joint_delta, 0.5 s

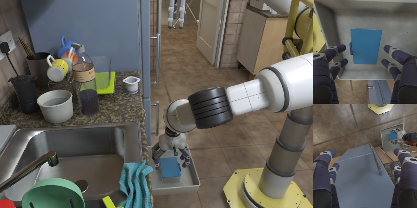R joints 119 28 -101 80 -65 97 134, 748 -216 1159, 0 0 -100, -13 99 0, 202, tips 29 -117 235, 29 116 235, -29 116 235, -29 -116 235. L joints 78 29 -123 88 -103 48 91, 656 233 447, 4 -6 -100, 92 40 1, 134, tips 29 79 234, 29 -80 235, -29 -80 234, -29 80 234. Torso joints 580. Camera 453 1229 1492, 24 -81 -53, -96 -28 1

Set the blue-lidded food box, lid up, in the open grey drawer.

R501500500500500501500500 L584538507613526556535499t500501500i500500500m500500500r500500500
